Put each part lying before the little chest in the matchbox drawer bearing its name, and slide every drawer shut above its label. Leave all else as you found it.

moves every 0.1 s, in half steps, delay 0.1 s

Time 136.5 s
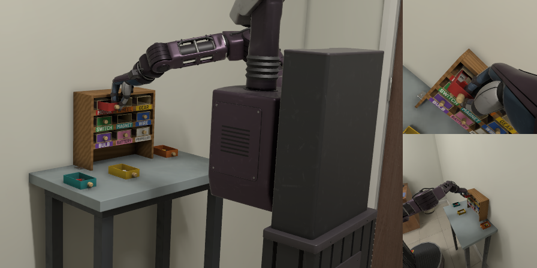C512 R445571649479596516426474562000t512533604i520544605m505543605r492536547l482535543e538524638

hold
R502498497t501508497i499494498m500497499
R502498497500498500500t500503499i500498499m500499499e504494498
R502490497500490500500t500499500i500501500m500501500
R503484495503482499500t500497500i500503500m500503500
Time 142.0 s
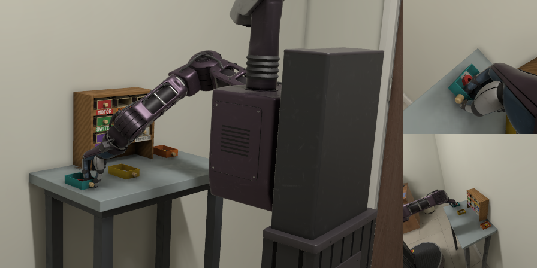C512 R435615607493600505418491557000t512531605i521544606m505543605r492534555l482532550e505541629

R499478497t501506498i498497499m500499499
R502452501t501511495i498494497m499496497r500500498l500501498
R515430514504502505500t502514494i498492496m499493496l501500498e530450505
R531422534506506509500r500500498l501500498e550448515
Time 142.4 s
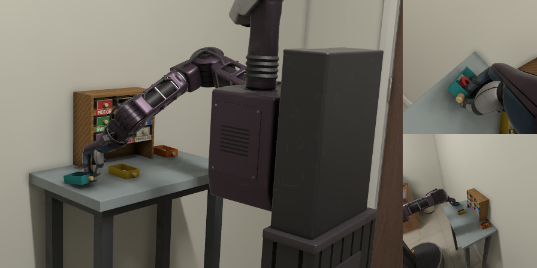C512 R436605609491599506419489557000t512534604i520544605m505543605r492534553l483533548e508536629

R549434557510512514500i498492497r500500498l500500498e569462529
R563454576514514516500r500500498l500500498e581482540
R571466585516516520500r500500498l500500498e591494543
R572468584516516520500e594500538
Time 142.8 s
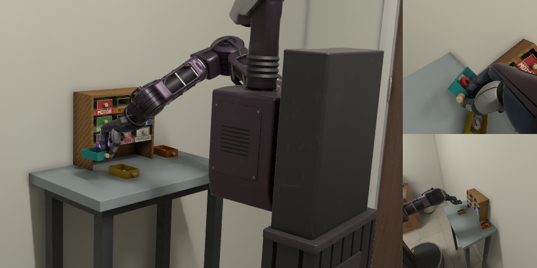C512 R447597623482597515426476562000t512534604i520544605m505543605r492534551l482533546e524531636

R572468584516516520500r500500498l500501498e597506533
R571468585516516520500e599514530
R570468587518518521500t501513495r499500498e602520526
R565470584516518520500e595520518
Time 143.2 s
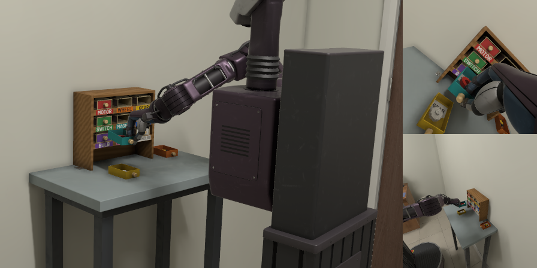C512 R462589643470591530439458567000t512534604i520544605m505543605r492534549l482534544e544533643

R534478569512512515500
R500488552507508507500r500501499l500501499
R486496529
R489498510502500501500
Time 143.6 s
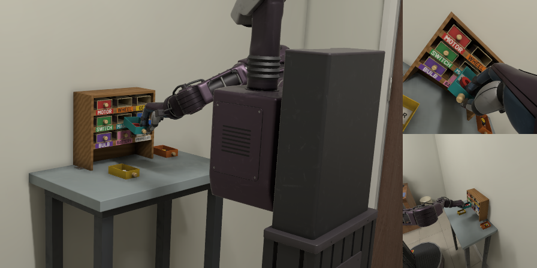C512 R463587652467588535444452568000t512534604i520544605m505543605r491535548l482535543e551536644

R498498499502500501500
Rr500501499
hold
hold
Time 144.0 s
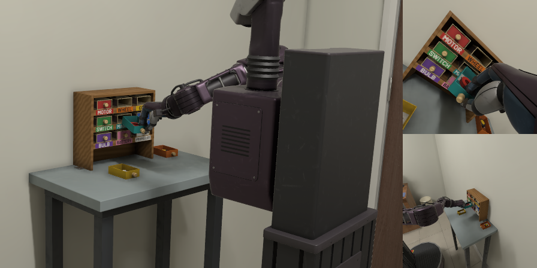C512 R464587652467587535445451568000t512534604i520544605m505543605r492536547l482535543e551536644

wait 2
R497498501504498505500
R493498503507496511500
R491498504507496511500e507524507
R491500504e507520507
